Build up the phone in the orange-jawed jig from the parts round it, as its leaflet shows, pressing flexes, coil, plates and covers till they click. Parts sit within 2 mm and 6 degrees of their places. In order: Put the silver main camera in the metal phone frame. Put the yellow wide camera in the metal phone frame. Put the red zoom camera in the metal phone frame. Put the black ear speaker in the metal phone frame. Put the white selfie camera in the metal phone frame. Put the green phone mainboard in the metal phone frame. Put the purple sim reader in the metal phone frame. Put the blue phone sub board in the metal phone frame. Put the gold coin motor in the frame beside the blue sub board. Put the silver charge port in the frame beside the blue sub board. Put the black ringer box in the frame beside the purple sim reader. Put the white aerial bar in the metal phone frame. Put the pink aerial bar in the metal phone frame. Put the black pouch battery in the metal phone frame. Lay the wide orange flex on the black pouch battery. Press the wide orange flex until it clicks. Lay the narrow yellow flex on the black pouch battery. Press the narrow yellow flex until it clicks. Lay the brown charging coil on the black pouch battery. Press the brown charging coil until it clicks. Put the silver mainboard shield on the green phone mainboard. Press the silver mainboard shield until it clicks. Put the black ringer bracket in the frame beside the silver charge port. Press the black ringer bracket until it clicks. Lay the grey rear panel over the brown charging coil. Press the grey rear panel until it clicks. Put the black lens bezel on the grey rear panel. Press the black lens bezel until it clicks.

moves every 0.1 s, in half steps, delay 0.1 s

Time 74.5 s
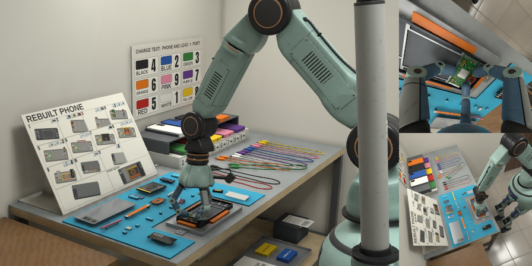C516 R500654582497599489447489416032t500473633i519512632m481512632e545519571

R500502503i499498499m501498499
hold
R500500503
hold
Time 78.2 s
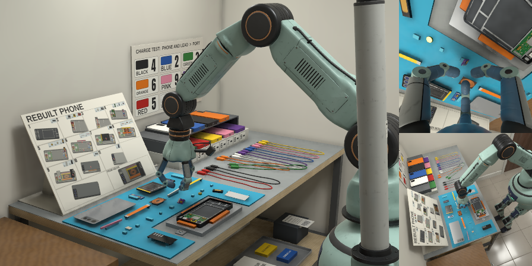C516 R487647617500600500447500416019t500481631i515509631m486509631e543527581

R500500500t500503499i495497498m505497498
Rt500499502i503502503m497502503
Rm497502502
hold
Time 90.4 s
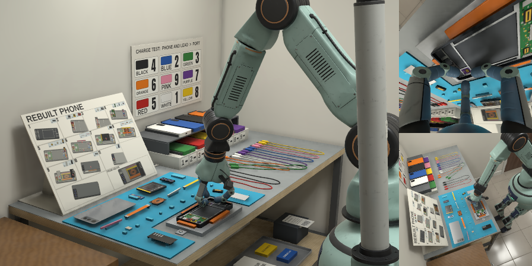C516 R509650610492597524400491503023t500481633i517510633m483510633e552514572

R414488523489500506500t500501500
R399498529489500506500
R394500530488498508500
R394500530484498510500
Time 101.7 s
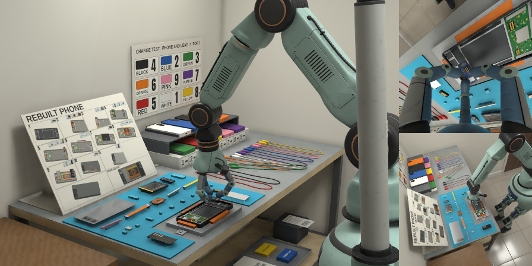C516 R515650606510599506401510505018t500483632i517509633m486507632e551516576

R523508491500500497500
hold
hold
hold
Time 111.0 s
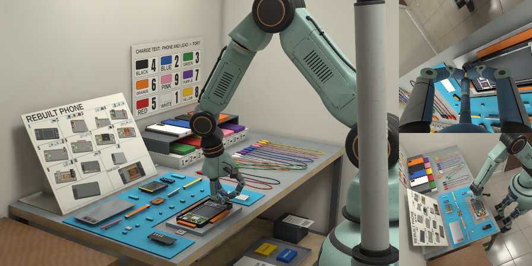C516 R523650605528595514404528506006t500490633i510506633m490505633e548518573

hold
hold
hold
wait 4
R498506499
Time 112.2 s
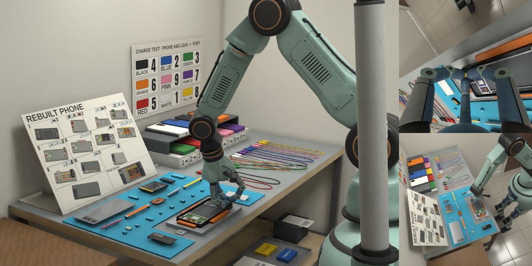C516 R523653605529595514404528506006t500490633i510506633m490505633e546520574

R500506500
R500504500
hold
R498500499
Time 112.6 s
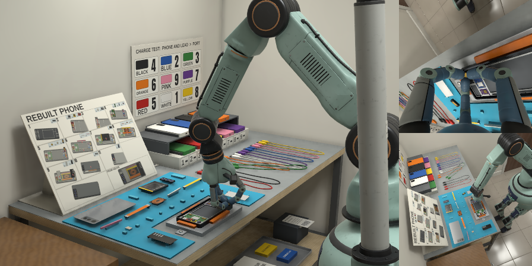C516 R523654605529595514404528506006t500489633i510506633m490505633e546520575

hold
hold
hold
Rt500501499i499499499m502500499
Rt500499500i499500500m501500500
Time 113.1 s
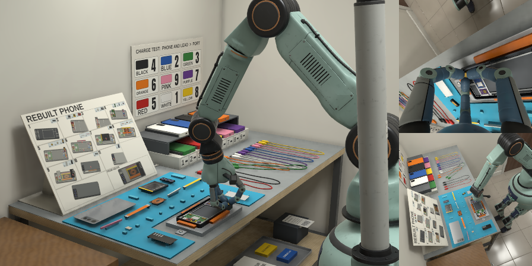C516 R523654605529595514404528506006t500489633i510506633m490505633e546520575

Rt500498500i502501500m498501500
hold
Rt500498500
R500498500t500498500i503502501m498501500
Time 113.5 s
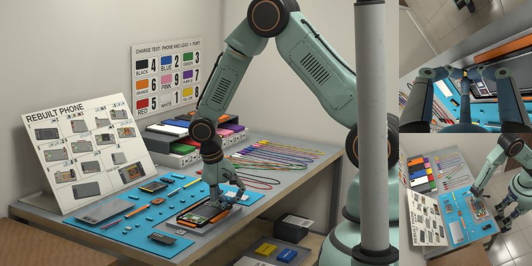C516 R523654605529595514404528506009t500487633i510506632m489506633e546520575

R500496500t500498500i503502501
Ri504502501
Ri504502501
Ri504502501
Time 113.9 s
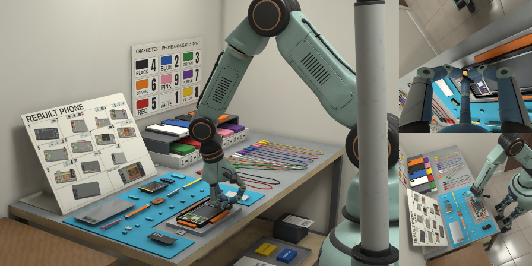C516 R523653605529595514404528506012t500485633i512506632m487507633e546520574

Ri504503502
hold
Ri504503503
Ri505503503
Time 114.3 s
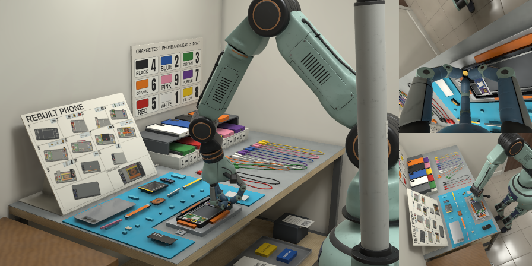C516 R523653605529595514404528506012t500485633i512507631m487507633e546520574

hold
hold
R491480495499502502500i505503503
R481464489500504503500t500499500i507504504m499501500
R454472476500508506500i502501501
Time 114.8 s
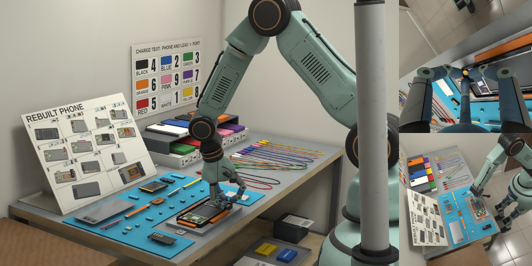C516 R522650604528595513404527507015t500485633i515509634m487507633e547518573

R428488461501514508500i498499499
R413498454501518511500
R409500453498520514500i497498499
R410500454497520516500i498499499
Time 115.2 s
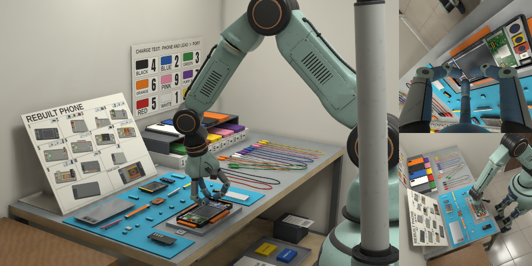C516 R506648595523597511404521518016t500484633i515509634m486508633e542520568

R410500454497522516500
R409500453497524516500
R409500453497526516500
R410500454497524516500
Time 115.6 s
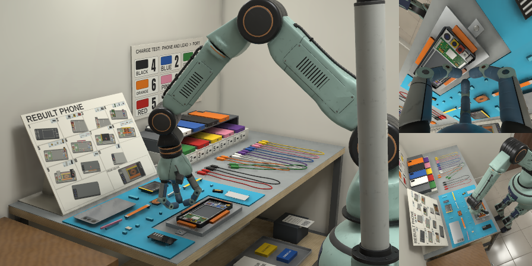C516 R485648585514599506407511534015t500484633i514508633m486508633e536525564

R411500453497522516500
R413500454495522515500
R420500458494518513500
R435502468495514512500
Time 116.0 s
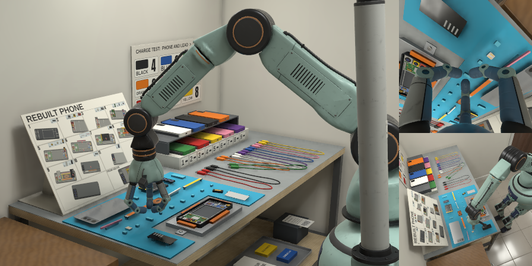C516 R466648574505600502413503549015t500484633i514508633m486508633e529531560

R456502478496510507500
R478502489499506504500
hold
hold
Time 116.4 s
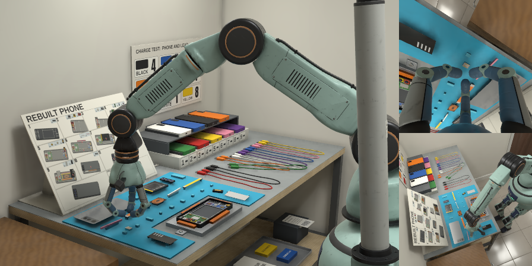C516 R458648570500600500416500555015t500484633i514508633m486508633e527534559

hold
hold
hold
hold
R499512502
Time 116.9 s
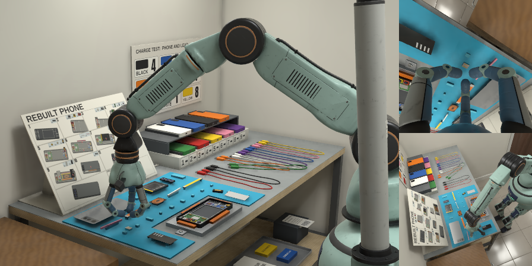C516 R458648570500600500416500555015t500484633i514508633m486508633e527534559

R499526502500502500500
R500530500
R500526500
R500522500
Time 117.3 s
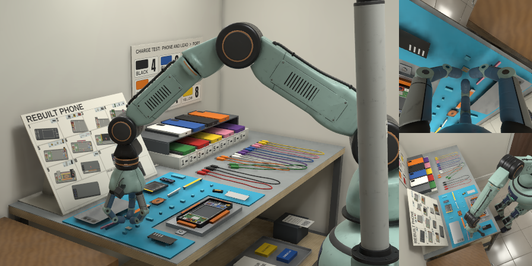C516 R458654570500600500417500556015t500484633i514508633m486508633e525537560

R500520500
R500516500
R500510500
hold
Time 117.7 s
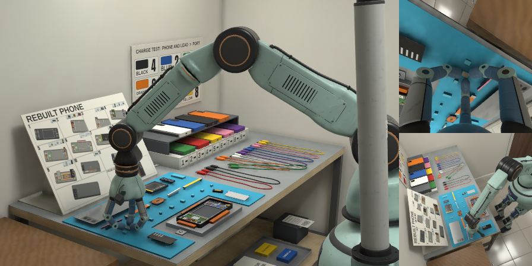C516 R458657570500600500417500556015t500484633i514508633m486508633e524539560

hold
Rt500505500i495497500m505497500
hold
Rt500505500i495497500m505497500
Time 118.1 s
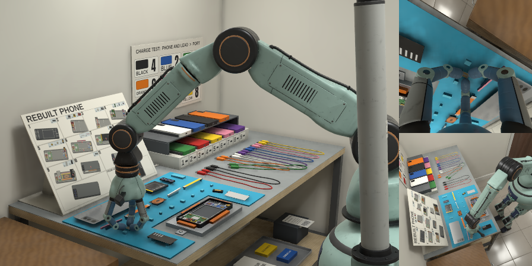C516 R458657570500600500417500556011t500487634i512507634m488507634e524539560

Rt500502497i497498497m503498497
Rt500503497i496498496m504498496
hold
Rt500503498
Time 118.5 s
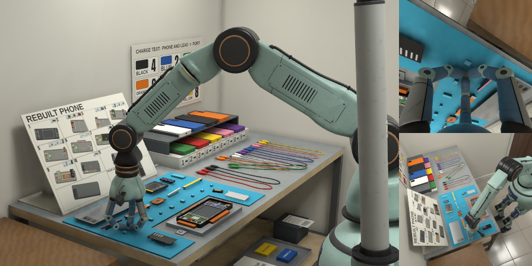C516 R458657570500600500417500556011t500487633i512507633m488507633e524539560

Ri496498497
hold
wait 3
R502482501
R506462505
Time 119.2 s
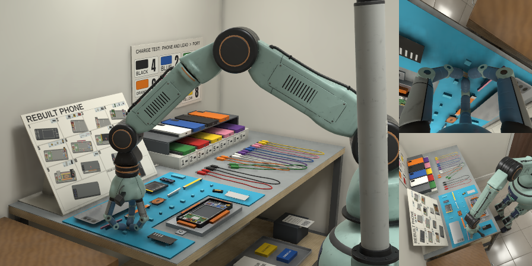C516 R458656570500600500417500556011t500487633i512507633m488507633e525538560

R530460518503500497500
R556468533504500493500
R576482547504500493500
R586496553505500491500
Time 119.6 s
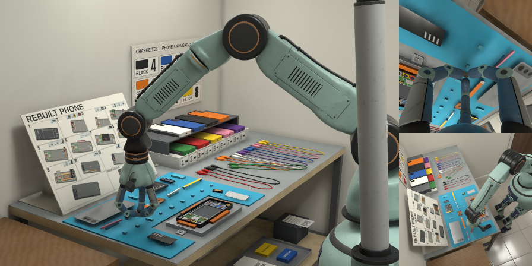C516 R469649577503600502417501556011t500487633i512507633m488507633e532529562

R591500554506498490500
R592500556509498489500
R593500554509498489500
R591500554508498488500
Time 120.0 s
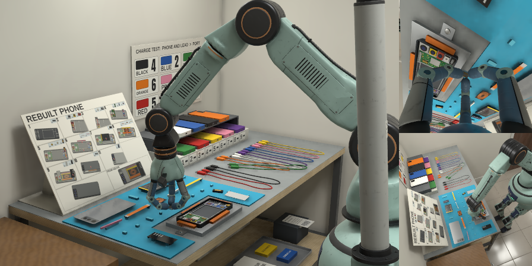C516 R489649589510599508416504555011t500487633i512507633m488507633e539522567

R591500554508498488500
R591502554508498488500
R586500553506500490500
R582502549505500491500
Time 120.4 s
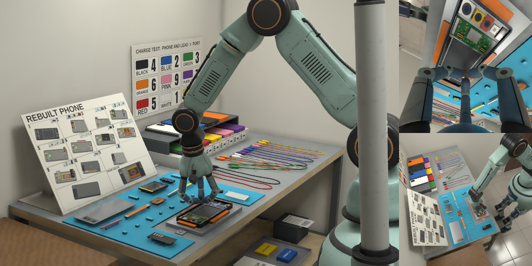C516 R509649601517598513416508554011t500487633i512507633m488507633e546518571

R564506539505498494500
R542510525505498494500
R519508511
R506504502
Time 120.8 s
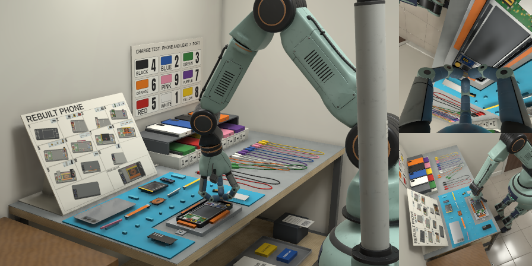C516 R519650607520597515416509553011t500487633i512507633m488507633e549517574

hold
hold
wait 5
R500506500
R500512500
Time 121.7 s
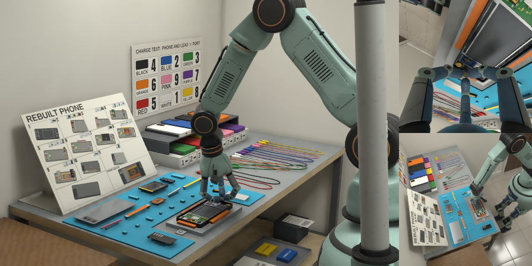C516 R519651607520597516416509553011t500487633i512507633m488507633e548518574

R500514500
R498512499
R498508499
R500506500
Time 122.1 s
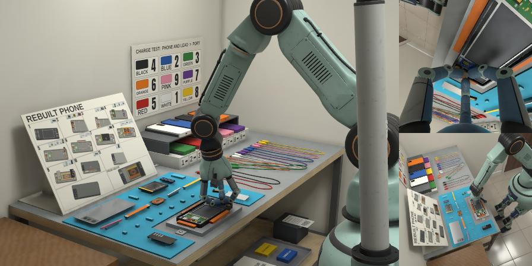C516 R519653607521597516416509553011t500487633i512507633m488507633e547519575

R499502502
R497502503
R497502500
R497502497
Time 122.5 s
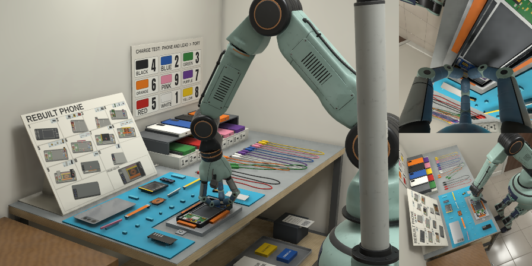C516 R519654608520597516416509553011t500486634i512507633m488507633e547520575

hold
hold
Rt500502498i498499499m503498498
Rt500501499i499500499m501499499
Rt500499500i501501500m499501500
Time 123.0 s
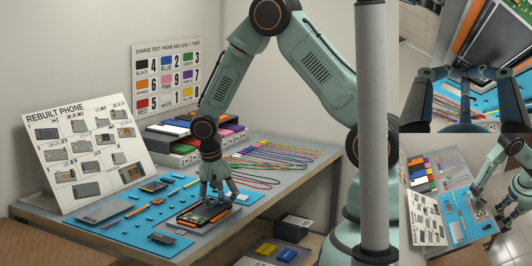C516 R519654607520597516416509553012t500486633i511507632m487507633e547520575

R498498499t500497500i503502500m497502500
R500496500m498502500
Rm499501500
hold
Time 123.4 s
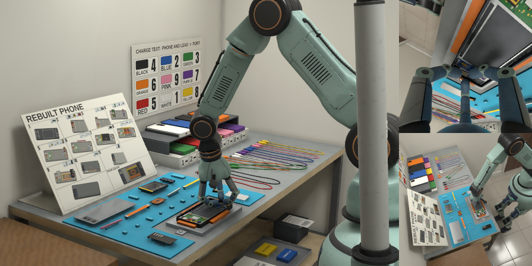C516 R518653607520597516416509553017t500483633i514508632m485508633e547519575

Rt500500499
Rt500501499
Rm501500499
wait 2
R499484502500496500500
R499472504497490500500t500499500
R500474516493480499500
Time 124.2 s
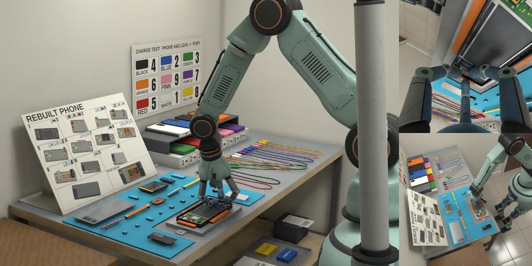C516 R518651608520597516415509551017t500484632i514508632m486508632e549517574

R498482533490468499500
R495490546486458501500
R495496551486452501500
R496498554485446503500
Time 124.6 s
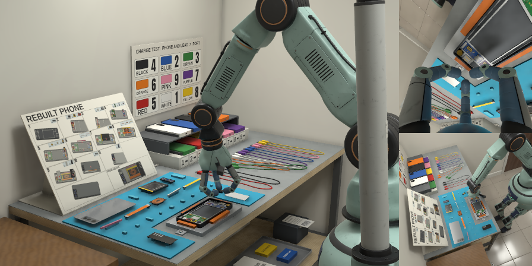C516 R517648615516598512404513526017t500483633i514508632m486508632e551517578

R496500554486442504500
R494500556486438504500
R494500556488438505500
R495500551489440506500
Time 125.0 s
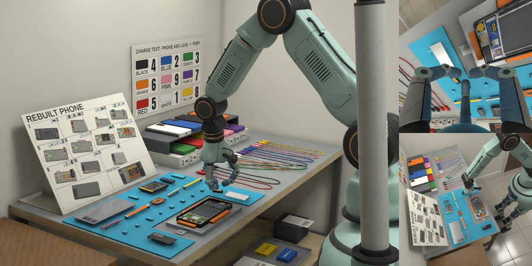C516 R516648627509599507402510481017t500483633i514508632m486508632e553520585

R496500547489444506500
R497500540492448506500
R497500534495454506500
R498500527496462505500
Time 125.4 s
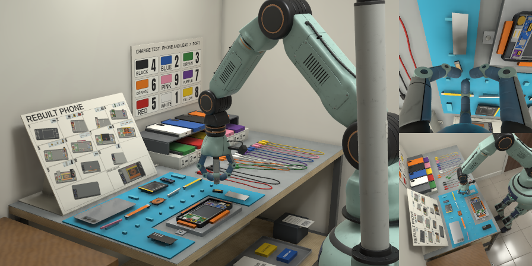C516 R515648637503600502418503442017t500483633i514508632m486508632e555523591

R497502519496472505500
R499502510497486503500
hold
hold
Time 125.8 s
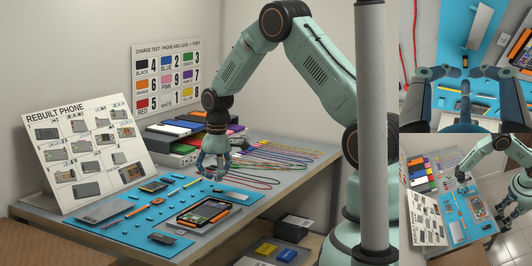C516 R514648640500600499429499429017t500483633i514508632m486508632e555525593

R498500499
hold
hold
hold
R500514500
